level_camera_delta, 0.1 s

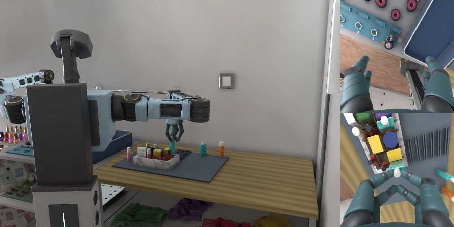R 14 451 1530, 1 100 1, 64 -1 77, 9, tips 19 -13 130, 19 13 130, -19 6 128, -19 -6 128. L -683 345 1690, 0 100 0, 100 0 0, 112, tips 19 66 131, 19 -66 131, -19 -66 131, -19 66 131. Base. Camera 599, 0 20 98, 100 2 0

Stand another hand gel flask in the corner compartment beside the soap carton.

R500512500501499500491t500509497i500484493m500493496r500507496 L500500500500500500500 B500500500
